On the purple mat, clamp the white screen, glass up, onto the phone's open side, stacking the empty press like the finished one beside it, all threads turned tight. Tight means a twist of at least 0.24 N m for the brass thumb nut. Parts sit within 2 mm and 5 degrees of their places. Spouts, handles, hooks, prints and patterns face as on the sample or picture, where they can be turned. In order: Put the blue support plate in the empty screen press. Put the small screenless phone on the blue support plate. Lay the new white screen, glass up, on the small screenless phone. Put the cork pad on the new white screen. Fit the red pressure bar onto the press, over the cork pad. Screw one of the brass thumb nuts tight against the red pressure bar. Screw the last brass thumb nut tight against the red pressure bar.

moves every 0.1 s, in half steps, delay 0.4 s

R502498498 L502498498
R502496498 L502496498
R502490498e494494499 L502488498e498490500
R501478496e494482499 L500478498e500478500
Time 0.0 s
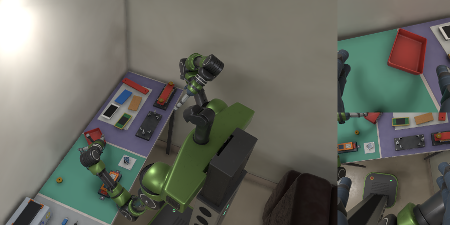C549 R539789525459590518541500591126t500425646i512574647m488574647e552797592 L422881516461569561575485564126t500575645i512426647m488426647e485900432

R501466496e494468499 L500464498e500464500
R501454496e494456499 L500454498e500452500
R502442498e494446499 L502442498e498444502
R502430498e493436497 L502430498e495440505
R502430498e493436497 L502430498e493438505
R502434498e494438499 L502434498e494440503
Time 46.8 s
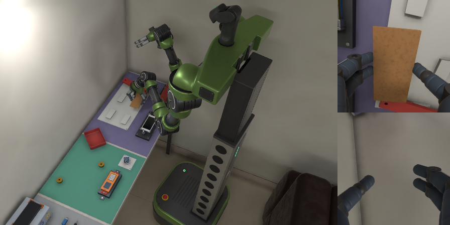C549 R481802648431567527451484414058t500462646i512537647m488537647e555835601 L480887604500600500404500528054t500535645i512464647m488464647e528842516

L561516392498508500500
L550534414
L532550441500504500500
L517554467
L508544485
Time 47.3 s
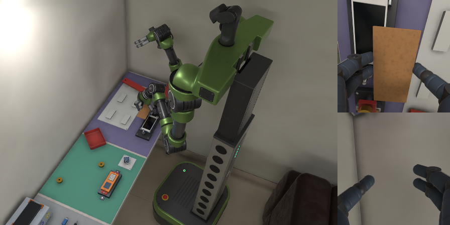C549 R481802647431567527451484414058t500462646i512537647m488537647e555835601 L492887583500600500406500534054t500535645i512464647m488464647e536846496

hold
hold
hold
hold
L502500500
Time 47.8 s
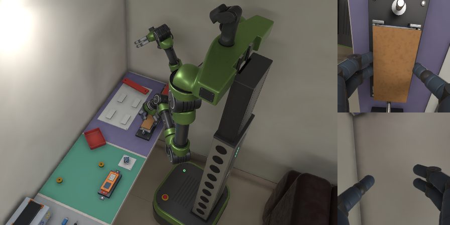C549 R481802647431567527451484414058t500462646i512537647m488537647e555835601 L499895571500600500407500537054t500535645i512464647m488464647e540845482

L502500500
L502502500
L502506500498502498500
L500508500497502496500
L500510500
L500508500
L502508500
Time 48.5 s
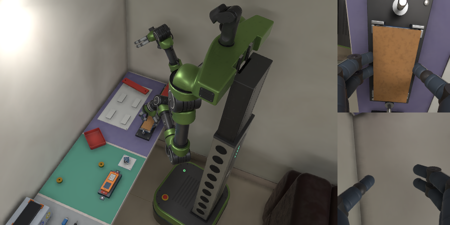C549 R481802647431567527451484414058t500462646i512537647m488537647e555835601 L499896571500600500407500537054t500535645i512464647m488464647e540845482

L502506500
hold
hold
hold
Lt500495499i500505499m500505499
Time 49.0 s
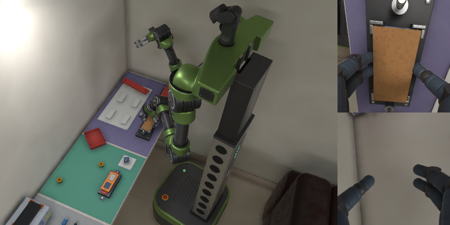C549 R481802647431567527451484414058t500462646i512537647m488537647e555835601 L499898571502600499407502538054t500535645i512464647m488464647e540845483

Lt500499500i500500501m500500501
Lt500501500i500498500m500498500
Lt500503500i500497500m500497500
Lt500504500i500496500m500496500
Lt500508500i500493500m500493500
Li500495500
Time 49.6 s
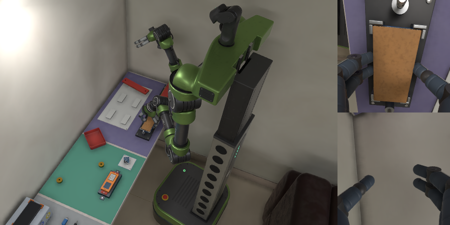C549 R481802647431567527451484414058t500462646i512537647m488537647e555835601 L499899571502600499407502538058t500537645i512462647m488463647e540845483

hold
Lm500499499
hold
R500510498500500498500 L502486500
R498532498501498492500 L502462500
R494564499500498484500 L492436489500498500500
R492598503499496476500 L477416467500494500500
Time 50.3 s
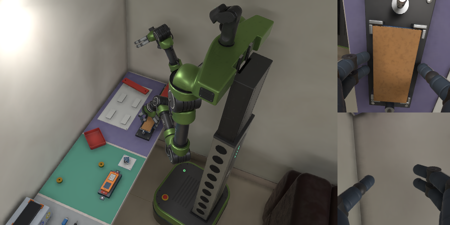C549 R481802647431567527451484414058t500462646i512537647m488537647e555835601 L499899571502600499407502538072t500545645i512456647m488456647e540845483

R493622505496496470500 L455420440500486500500
R495636507493494467500 L433440413500478500500
R499644504491496465500 L418466393500470502500
R503644504489496463500 L410486382500466502500
R504646501486498462500 L408496378498464502500
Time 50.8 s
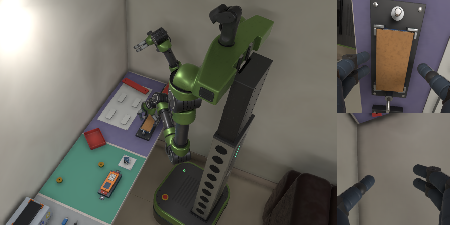C549 R480813648436573526451488414058t500462646i512537647m488537647e558836599 L497889569502600499407502536072t500545645i512456647m488456646e540845483

R506644501484500460500 L405502376498462502500
R508646499482502458500 L407506376498462502500
R510644499480504456500 L405506376498462502500
R512642496477506453500 L405506376498462502500
R514640496477508451500 L405506374498462502500
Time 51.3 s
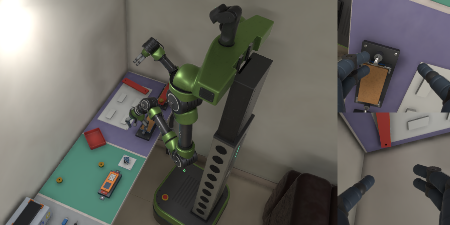C549 R480841649456588519451494413058t500462646i512537647m488537647e563839597 L481884549502600500401502517072t500545645i512456647m488456646e547844478

R515626494477508455500 L405506374498462502500
R515604494483506464500 L405506374498462502500
R514588496488504475500 L403504375498462502500
R510582497 L405504374498464502500
R508572497497500494500 L410510382498466502500
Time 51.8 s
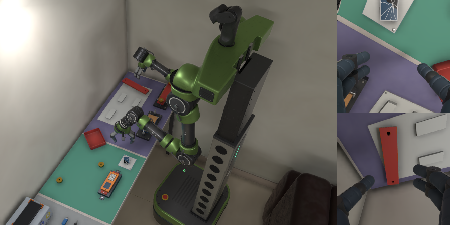C549 R482872648488599505446498416058t500462646i512537647m488537647e558836600 L461885522502600500401502489072t500545645i512456647m488456646e552844484

R504548497 L420522392498468502500
L438534418498476502500
L460544449
L482542476
L495528491
